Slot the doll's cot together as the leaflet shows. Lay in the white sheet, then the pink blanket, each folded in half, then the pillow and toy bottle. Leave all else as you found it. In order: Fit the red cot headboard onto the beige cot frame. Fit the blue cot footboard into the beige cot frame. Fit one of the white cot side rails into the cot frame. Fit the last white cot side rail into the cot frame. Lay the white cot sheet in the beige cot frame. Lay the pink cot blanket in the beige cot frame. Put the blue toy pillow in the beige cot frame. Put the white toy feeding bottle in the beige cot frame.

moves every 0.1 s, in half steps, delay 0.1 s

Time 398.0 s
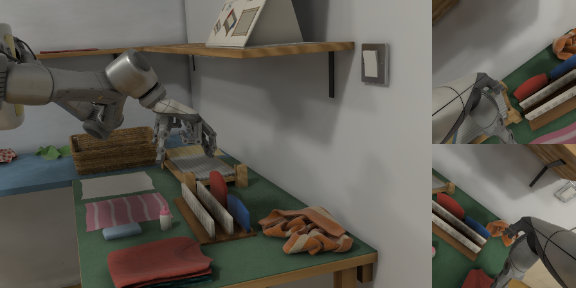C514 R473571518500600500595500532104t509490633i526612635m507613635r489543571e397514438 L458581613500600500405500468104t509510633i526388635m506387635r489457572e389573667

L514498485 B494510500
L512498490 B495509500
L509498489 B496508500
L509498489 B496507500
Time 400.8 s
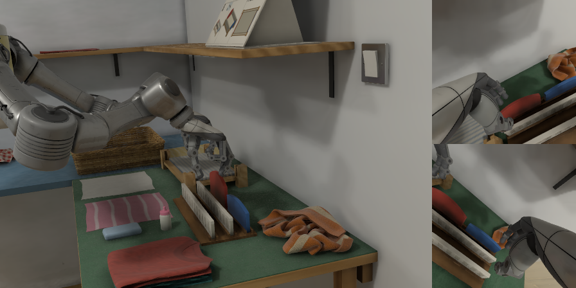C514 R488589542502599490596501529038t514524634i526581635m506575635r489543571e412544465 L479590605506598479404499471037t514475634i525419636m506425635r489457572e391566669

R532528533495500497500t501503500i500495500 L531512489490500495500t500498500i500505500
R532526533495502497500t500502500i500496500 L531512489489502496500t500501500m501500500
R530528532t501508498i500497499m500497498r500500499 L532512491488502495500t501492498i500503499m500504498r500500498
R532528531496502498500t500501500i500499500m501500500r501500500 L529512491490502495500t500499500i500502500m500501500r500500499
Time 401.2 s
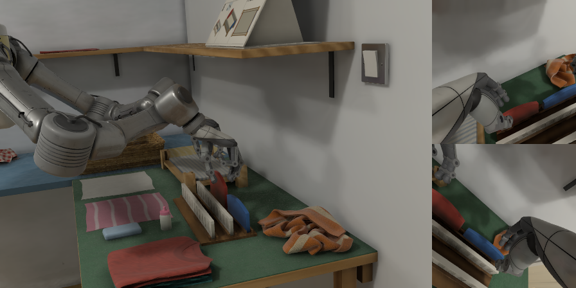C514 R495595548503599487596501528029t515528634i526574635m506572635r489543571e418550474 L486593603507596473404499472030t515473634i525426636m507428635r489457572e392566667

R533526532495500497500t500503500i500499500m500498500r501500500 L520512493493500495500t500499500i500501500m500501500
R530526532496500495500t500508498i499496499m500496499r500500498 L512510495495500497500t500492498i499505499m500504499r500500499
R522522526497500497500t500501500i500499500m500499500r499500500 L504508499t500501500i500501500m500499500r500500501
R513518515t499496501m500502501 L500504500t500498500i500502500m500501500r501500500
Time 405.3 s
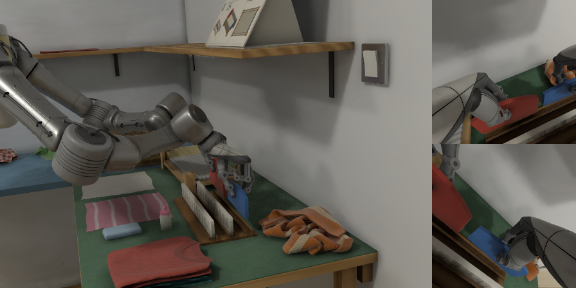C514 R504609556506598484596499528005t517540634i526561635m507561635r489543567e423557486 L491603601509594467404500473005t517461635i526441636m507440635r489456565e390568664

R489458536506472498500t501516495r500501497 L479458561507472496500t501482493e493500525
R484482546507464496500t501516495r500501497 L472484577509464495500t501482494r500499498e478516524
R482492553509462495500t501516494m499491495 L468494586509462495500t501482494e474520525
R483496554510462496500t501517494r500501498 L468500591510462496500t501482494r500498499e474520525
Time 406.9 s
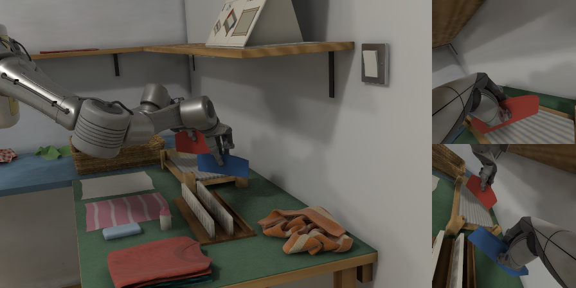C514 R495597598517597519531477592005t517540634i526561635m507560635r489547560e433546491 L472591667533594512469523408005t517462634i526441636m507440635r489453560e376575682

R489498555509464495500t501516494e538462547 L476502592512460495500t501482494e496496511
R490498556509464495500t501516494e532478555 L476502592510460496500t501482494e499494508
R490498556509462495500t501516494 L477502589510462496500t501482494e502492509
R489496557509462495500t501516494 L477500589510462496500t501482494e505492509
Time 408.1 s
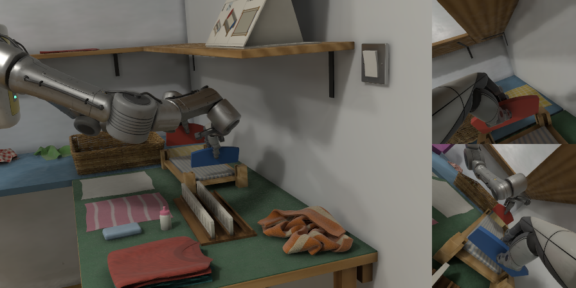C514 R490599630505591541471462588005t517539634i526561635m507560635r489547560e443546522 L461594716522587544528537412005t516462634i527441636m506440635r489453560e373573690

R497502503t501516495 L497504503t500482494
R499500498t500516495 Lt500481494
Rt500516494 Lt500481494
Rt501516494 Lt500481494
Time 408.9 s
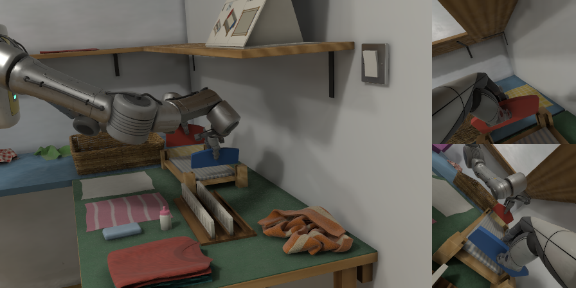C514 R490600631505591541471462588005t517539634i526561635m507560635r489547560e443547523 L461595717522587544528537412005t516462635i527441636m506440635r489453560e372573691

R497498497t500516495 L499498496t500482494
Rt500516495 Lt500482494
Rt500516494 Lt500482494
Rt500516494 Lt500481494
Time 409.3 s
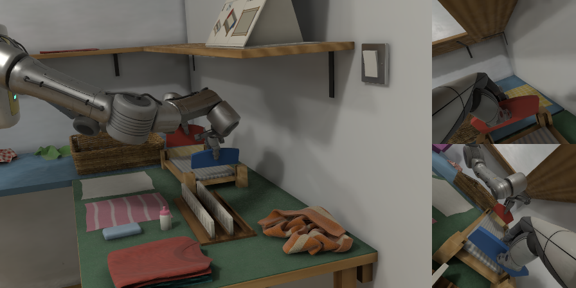C514 R490600631505591541472462588005t517539634i526561635m507560635r489547560e443547523 L461595716522587544528537412005t517462634i527441636m506440635r489453560e372573690

Rt500516494 Lt500481494
Rt500516494 L498496501502496499500t500481494
Rt500516495 L500496500506490498500t500482494
Rt500516495 L502498499507490496500t500482494
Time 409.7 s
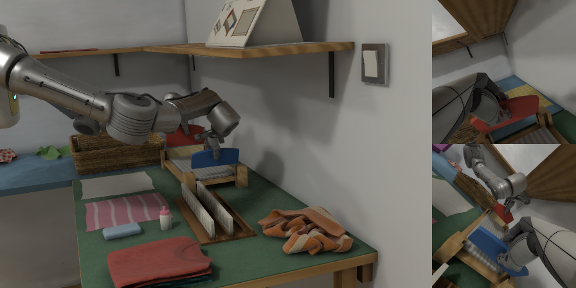C514 R490600631505591541472462588005t517539634i526561635m507560635r489547560e443547523 L461595716522587544528537412005t516462635i527441636m506440635r489453560e373573690

Rt500516495 L500506497t500482494
R496496498502498499500t500516494 L499510498t500482494
R496496495504494499500t500516494 L497512500t500482494
R496502495504494499500t500516494 L497508497t500482494
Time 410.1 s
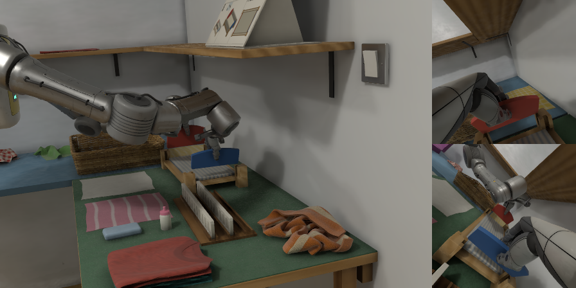C514 R490600631505591541471462588005t517539634i526561635m507560635r489547560e443547523 L462596717521585548534540415005t516462635i527441636m506440635r489453560e374573688

R497508497t500516495 L502504490t500482494
R499512498t500516495 L500500494492500497500t500482494
R499510498t500516495 L496496511477500491500t500482494
R499506496t500516494 L490498525465500488500t500481494e484498522
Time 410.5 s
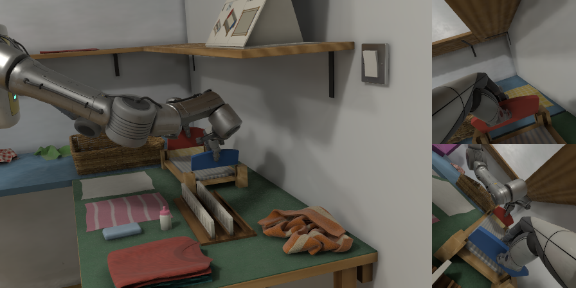C514 R490602630504590543469460586005t517539634i526561635m507560635r489547560e442549524 L462598716521586547534538414005t516462635i527441636m506440635r489453560e374574687

R501502492t500516494 L488500529463500487500t500481493e483498523
R500500494492500497500t500516495 L488502523470500489500t500481493e486500517
R498500507478500493500t500516495 L490502516478500493500t500481493
R494500518467500489500t500516494 L492504512483500496500t500482494
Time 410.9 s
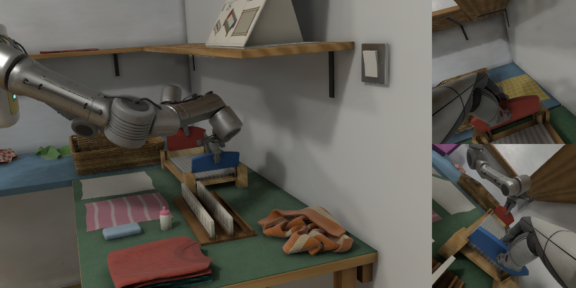C514 R490603629505591541468462587005t517539634i526561635m507560635r489547560e442549524 L460598720529592525536514408005t516462635i527441636m506440635r489453560e370574691

R491502521463500487500t500517494e527446540 L493506514486500496500t500481494
R490500516467500489500t500517494e521456540 L495504512489500496500t500481494
R491498511478500493500t500516495e513470531 Lt500481493
R490502506485500495500t500516495e508482525 Lt500481493
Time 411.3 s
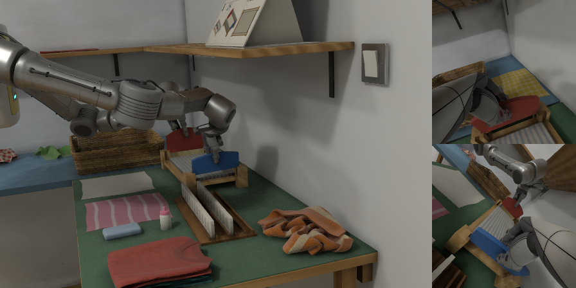C514 R489604632512597519466486593005t517539634i525560635m507559635r489547560e446539529 L460599722532594515536503407005t516462635i527441636m506440635r489453560e367575693

R494504508485500495500t500517495i499494498 Lt499481493
R494506508488500495500t500517494 Lt499482494
Rt500517494 Lt499482494
Rt500517494 Lt499481494
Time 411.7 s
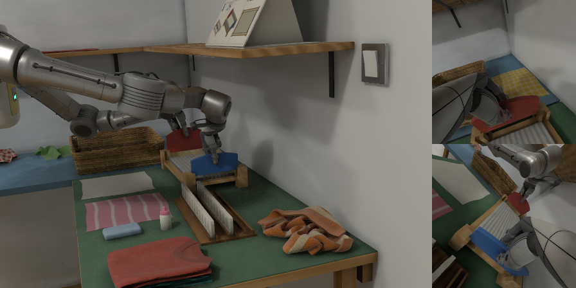C514 R489605634515598509466497594005t517539635i526560635m507560635r489547560e448536534 L460599722532594515536503407005t516462635i527441636m506440635r489453560e367575693

Rt500516494 Lt499481493
Rt500516494 Lt499481493
Rt500516494 L499504498t499481493
Rt500516494 L497516500499500498500t499481493
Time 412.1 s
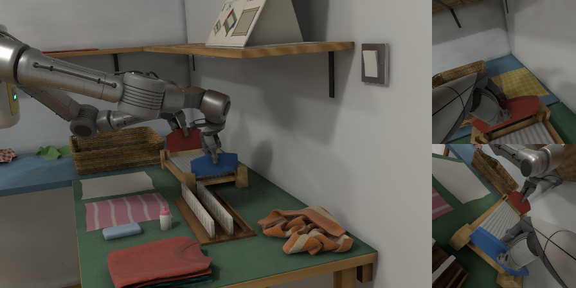C514 R489605634515598508466497594005t517539634i526561635m507560635r489547560e448536534 L460599722532594515536503407005t516462635i527441636m506440635r489453560e367575693

Rt500516494 L496524498t499481494
Rt500516494 L496524498499500498500t499481494
Rt500516494 L497520497499500498500t499481493
Rt500516495 L499516498t499481493
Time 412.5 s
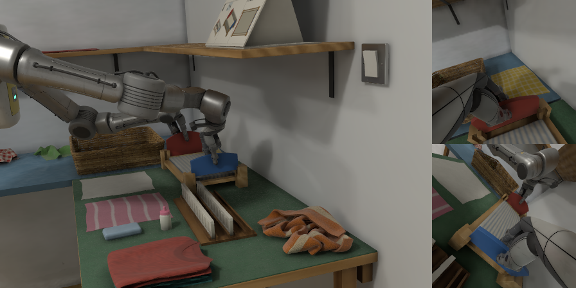C514 R489605634515598508466497594005t517539634i526561635m507560635r489547560e448536534 L459604722532594514536502407005t516462635i527441636m506440635r489453560e366577692

Rt500516495 L499510498t499481493
Rt500516495 Lt499481493
Rt500516494 Lt499482493
Rt500516494 Lt499482494
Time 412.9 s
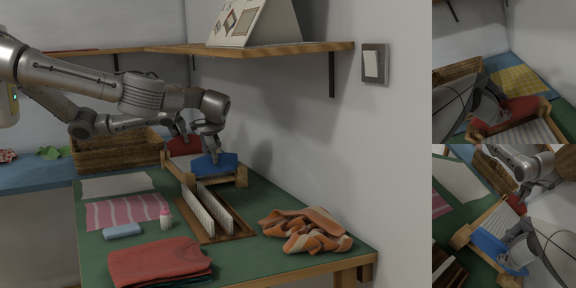C514 R489605634515598508466497594005t517539634i526560635m507560635r489547560e448536534 L460606722533593514536501407005t517462635i527441636m506440635r489453560e366577691

Rt500516494 Lt499481494
Rt500516495 Lt499490497i498505498m500504498
Rt500516495 Lt500499500i500499500m500500501
R497504500497500500500t500516495 L499498498t500501500m500499500
R497514500494500500500t500516494
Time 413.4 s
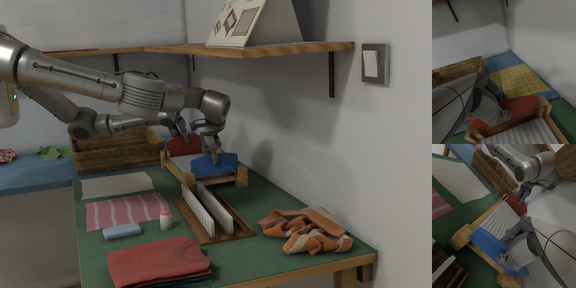C514 R489605634515598508466497594005t517539634i526560635m507560635r489547560e448536534 L460606722533593514536501407006t516462635i527440636m506439635r489453560e366577691

R497522503493500498500t500516494 L497492500t500501500i500499500m500499499
R497526503492500497500t500516494 L497482500
R497522500t500516495 L497470500t499504499i500495500m500495500
R496516498t500516495 L499462498t499507499i499490499m500492500r500502505
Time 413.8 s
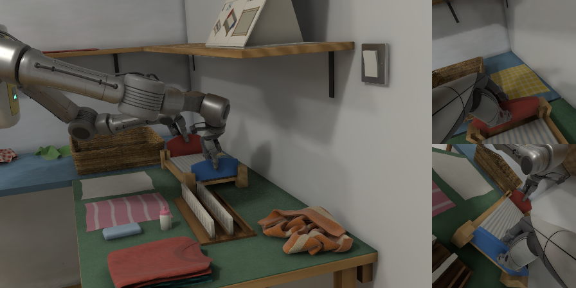C514 R489611634517599503466503594005t517539634i526560635m507560635r489547560e447537537 L459604722533594514536501407010t516464635i527439636m506438635r489453560e366577691

R496510498499500498500t500516495 L499466498t499507499i499490499m500492500
Rt500516494 L499480498t499503500r500501506
Rt500516494 L499492498r500501506
Rt500516494 Lr500501505
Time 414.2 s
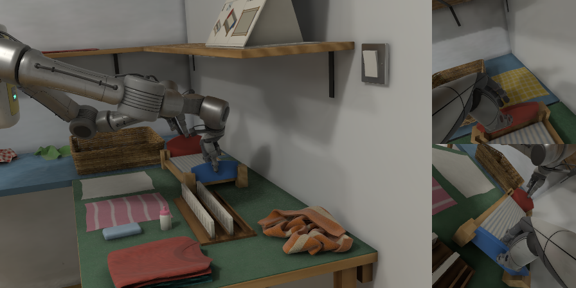C514 R488612634517598502466504594005t517539634i526560635m507559635r489547560e447538538 L459599722533594514536501407026t515471634i526429635m506429635r489455565e367576692

Rt500516495 Lr500501504
Rt500508498i499497499m499495498 L499486493500502500500
Rt500500501i500500501m500499500 L501464483500506503500e512486508
R499498498t500499500i500501500m500501500 L504460465501514504500
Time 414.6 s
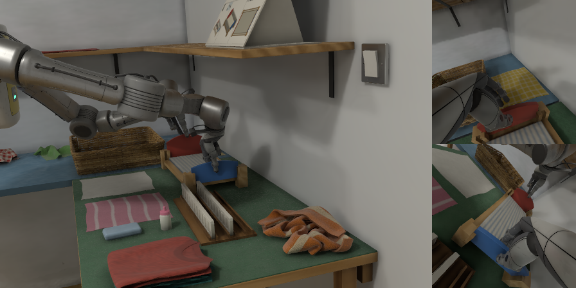C514 R488612634517598502466504594006t516538634i525560635m507559635r489547560e447538538 L460598721533594513535501406026t515470634i526428635m506429635r489456571e367576692

R499496498 L510476444502524506500
R499474498t500500499i500501499m500502500 L511496430502532506500
R497440497i500502500 L511500424504534507500
R499424487500506500500t499496499i500505500m500505500 L510500423504532507500e503502492
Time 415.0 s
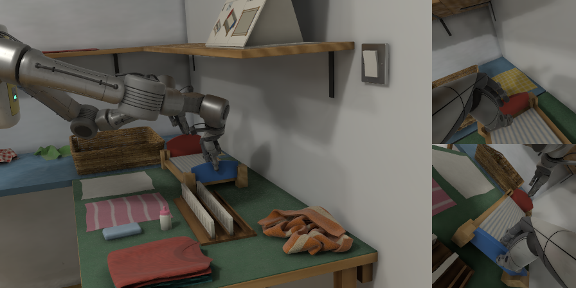C514 R489609634517598502466504594010t516536634i526562635m507561635r489547560e447537538 L462594710531595509518504402026t515470634i526428635m506429635r489456571e368575692

R499438472501516502500t499493500i500509500m500509500r500498505 L510500423504532507500
R500464455503528503500m500509500e504478444 L511502424502534506500
R502484445504534505500r500499506 L511502424501534507500
R503494439504538505500t500499500r500499506 L512502426502532509500
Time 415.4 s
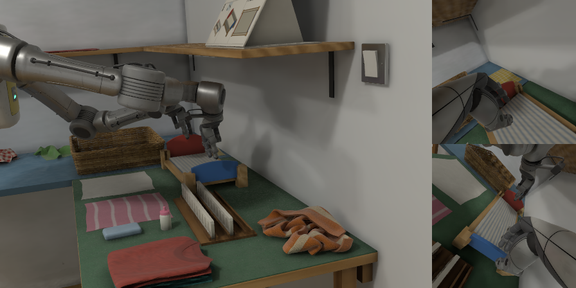C514 R489599628516599501479502598025t515530634i526570635m507570635r489545565e449531529 L464595694528596505495507400026t515470634i526428635m506429635r489456571e368576690

R502500438504538505500r500499505 L512500426504532507500
R503500436503538503500r500499504 L512500426502534506500e515496490
R503498436503540503500 L511500424502534506500e516494491
R502500438503540503500 L511500424501534507500e518494490
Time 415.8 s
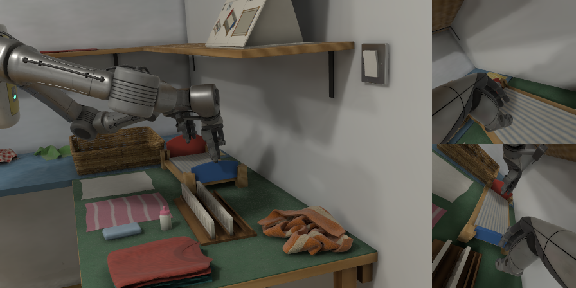C514 R490599615514599499506500600026t515530634i526571635m507572635r489544571e447531514 L467595679523597502471508405026t515470634i526428635m506429635r489456571e370576687

R502500438503538503500 L510502426502532509500e518494484
R502500438503538503500 L511502427502532509500e518494484
R503498439504538505500 L512500426502534506500e520492483
R503498439504540505500 L511502424502534506500e521492484
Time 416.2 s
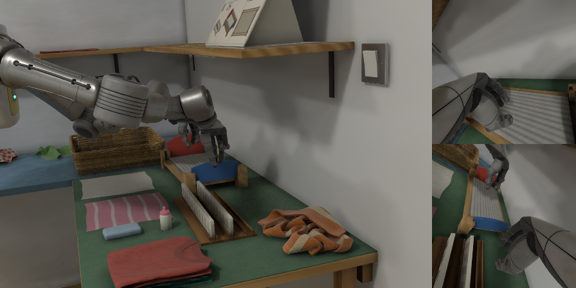C514 R491599602511599498533498594026t515530634i526571635m507572635r489544571e442535501 L469596663517598499450508414026t515470634i526428635m506429635r489456571e374575685

R503498439501540504500 L510502426502532506500
R502500438501538504500 L511500427502532506500
R503498439503538503500 L512500426501534507500
R502498438503538503500 L512502426501534507500
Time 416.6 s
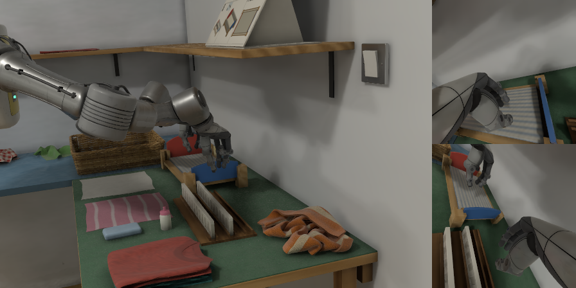C514 R492599589507600498558498582026t515530634i526571635m507572635r489544571e436538492 L472597648512599498431507428026t515470634i526428635m506429635r489456571e378574681

R503498439503538503500 L511500427504532507500e527482479
R503498439503538503500 L510500426504532507500e530480479
R501500441501540504500 L511500427501534507500
R501500441501540504500 L510502426501534507500
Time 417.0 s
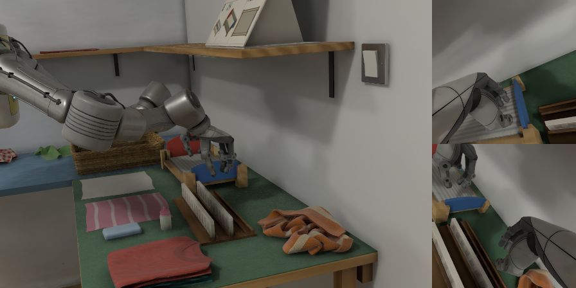C514 R493599576504600499578498563026t515530634i526571635m507572635r489544571e430541483 L474597632506600499416505446026t515470634i526428635m506429635r489456571e384570676

R503498439501538504500 L512500426502532506500
R503500439501538502500 L511506427502530506500
R501502441501538502500e482502479 L509510431501526504500
R501512441501532502500 L509518437500518503500
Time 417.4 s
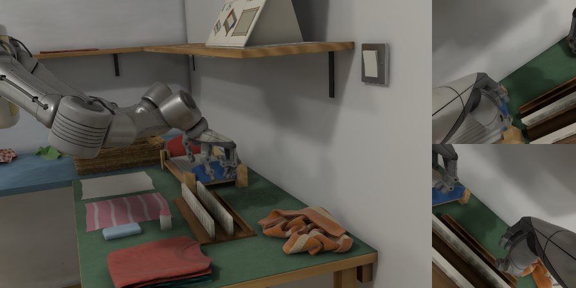C514 R494599564501600500592499539026t515530634i526571635m507572635r489544571e425543477 L477599617501600500406501466026t515470634i526428635m506429635r489456571e389568670

R503520439500518503500 L507526444e516494460
R502532438500508503500 L505532451500502500500
R501536441 L505532456
R499534456 L502526469
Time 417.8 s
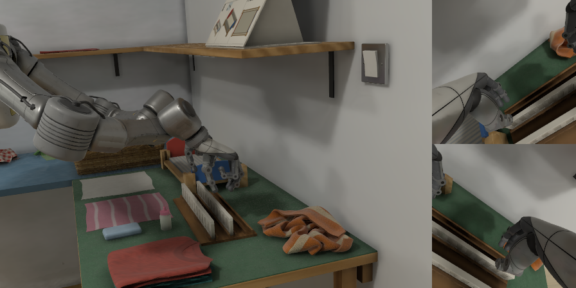C514 R494604551499600500596501527026t515530634i526571635m507572635r489544571e421542472 L479604606499600501404500472026t515470634i526428635m506429635r489456571e392567662

R499524477499500498500 L500518484
R499512498 L497510500
hold
hold
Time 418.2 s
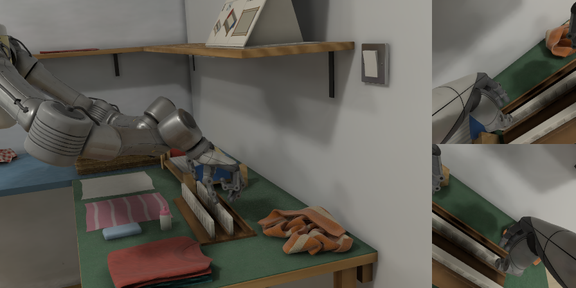C514 R495609547500600500596500527026t515530634i526571635m507572635r489544571e417544469 L479608602500600500404500472026t515470634i526428635m506429635r489456571e392568658

hold
hold
R497518503 L496518501499502498500
R498538504 L495542504
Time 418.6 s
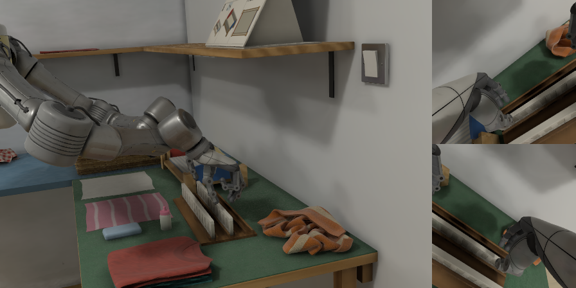C514 R495609547500600500596500527026t515530634i526571635m507572635r489544571e417544469 L479608602500600500404500472026t515470634i526428635m506429635r489456571e392568658

R498550504 L495556507
R498548504t500502500i500499500m500499500 L497550503t500498500i500501500m500501500
R496536501t501505500i500496500m500496500 L496536501t501495500i500504500m500504500
R497520500 L497518500i500504500
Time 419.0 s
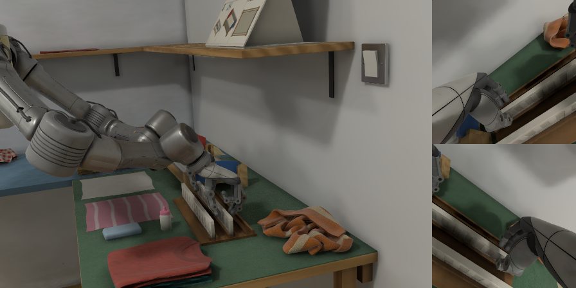C514 R495618548500600500596500527025t515530634i526571635m507572635r489544571e416549472 L479618603500600500404500473025t515470634i526428635m506429635r489456571e389571657

Rt501504500i500496500m500496500 L498504501t501495500i500505500m500504500
Rt501504500i500496500m500496500 L498500501t501496500i500505500m500504500
Ri500496500m500496500 Lt501496500i500505500m500504500
Rt501503500i500496500m500495500 Lt501496500i500505500m500504500
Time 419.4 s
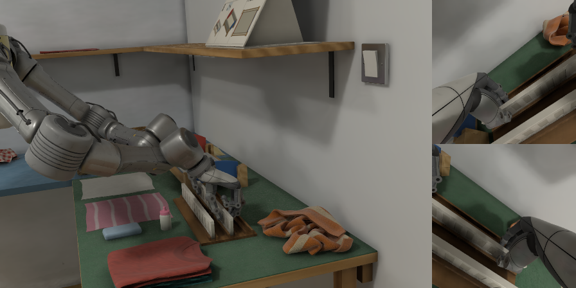C514 R495621547500600500596500527015t516536634i526566635m507566635r489544571e416551472 L479621603500600500404500473014t516464634i526434635m506434635r489456571e388572657

Rt501503500i500496500m500495500 Lt501496500i500505500m500504500
Rt501503500i500495500m500495500 Lt500501500i499505500m500505500
Rt500499500i500495500m499500500 Lt500499500i499501500m501500500
Rt500505498i499499499m500498499 Lt501492498i499502499m500501499r500500499
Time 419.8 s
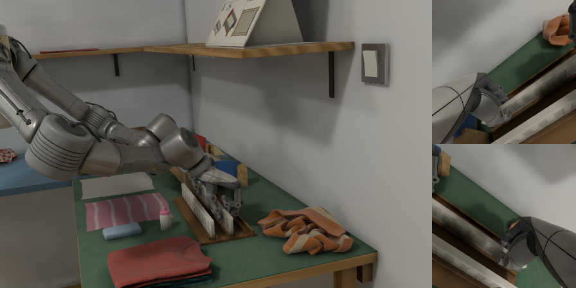C514 R495621547500600500596500527008t516537635i526561636m507561636r489544571e416551472 L479621603500600500404500473008t516463635i526439636m506439636r489456571e388572657

Rt501511496i499498498m500497498r500500497 Lt502485496i499504498m500502498r500500497
Rt502516495i498496498m500494497 Lt502484494i499506497m499506497
Rt501514496i499494498r500500497 Lt501486495i499507497r500500497
Rt501512496m499493497r500500497 Lt501486495i498509497m500508496r500500497
